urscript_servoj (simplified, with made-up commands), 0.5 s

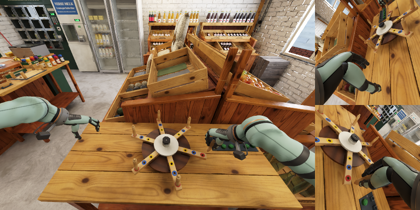R joints 27 61 -18 127 88 -87 39, 429 -226 969, 0 -1 -100, 80 60 0, 8, tips 12 27 106, 18 47 105, 3 48 105. L joints 75 96 -78 113 125 -46 -14, 452 304 1012, 0 0 -100, -63 77 0, 58, tips 13 -3 105, 18 -75 105, 3 -75 105. Torso joints 271. Base. Head 1 32. Camera 133 2 1412, 79 1 -61, 1 -100 0
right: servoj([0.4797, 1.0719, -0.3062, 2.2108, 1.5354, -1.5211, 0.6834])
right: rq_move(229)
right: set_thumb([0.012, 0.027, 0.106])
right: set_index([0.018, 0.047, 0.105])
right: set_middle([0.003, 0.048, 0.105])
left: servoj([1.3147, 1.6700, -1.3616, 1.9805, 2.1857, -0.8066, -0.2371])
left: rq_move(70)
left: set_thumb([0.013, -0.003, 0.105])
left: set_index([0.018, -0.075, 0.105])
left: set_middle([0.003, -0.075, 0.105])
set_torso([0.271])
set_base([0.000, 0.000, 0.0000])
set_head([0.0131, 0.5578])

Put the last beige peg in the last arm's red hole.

right: servoj([0.4814, 1.0237, -0.3516, 2.2282, 1.5007, -1.5180, 0.6704])
right: rq_move(255)
right: set_thumb([0.011, 0.039, 0.103])
right: set_index([0.017, 0.043, 0.104])
right: set_middle([0.004, 0.040, 0.102])
left: rq_move(68)
left: set_thumb([0.013, -0.004, 0.105])
left: set_index([0.017, -0.075, 0.105])
left: set_middle([0.003, -0.074, 0.106])
set_base([0.000, 0.000, 0.0002])
